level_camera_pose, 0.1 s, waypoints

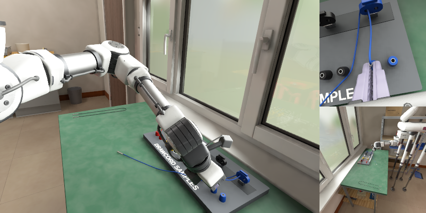R 165 397 409, 47 84 26, 48 1 -88, 4. Base. Camera 452, 1 37 93, 100 -3 0
R541599352547584526548501412004 B500500500

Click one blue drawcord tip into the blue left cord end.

R541601352546585525548500412000
